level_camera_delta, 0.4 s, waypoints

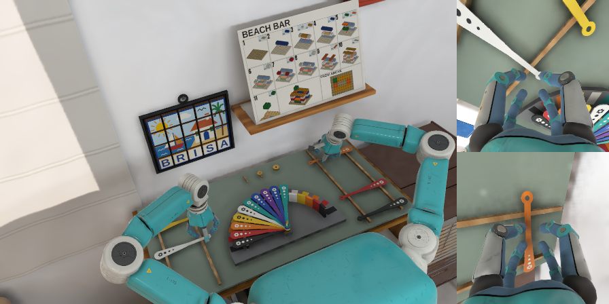R 264 1013 1140, -16 90 40, 42 -31 85, 32, tips 0 -23 124, 23 0 123, 0 23 123, -23 0 123. L -186 1001 788, 0 100 1, -29 0 96, 33, tips 0 23 123, 23 0 123, 0 -23 123, -23 0 123. Base. Camera 1061, -7 64 76, 99 11 0

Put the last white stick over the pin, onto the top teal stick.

R500500500500500500501t500501500i500500499m500500500r500500500 L463509492500433501501t500500500i501500500m500499500r499500500 B500500500
